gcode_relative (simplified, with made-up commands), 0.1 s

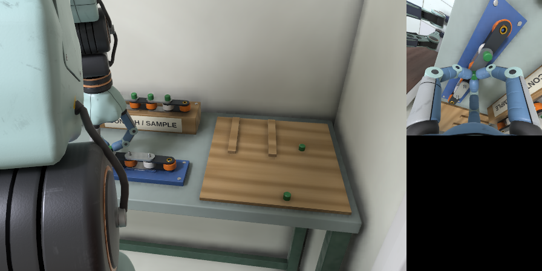R 363 129 898, 0 0 -100, 100 0 0, 9, tips 0 -13 131, 11 6 132, -11 6 131. Base. Camera -169 -153 1326, 81 13 -57, 15 -99 -1

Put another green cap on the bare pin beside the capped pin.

G91 G1 X0.1 Y-0.1 Z-1.4 A0.0 B0.0 C0.0 S0.0
M100 (thumb) 0.0 -3.0 3.0
M100 (index) 5.0 3.0 4.0
M100 (middle) -5.0 3.0 4.0
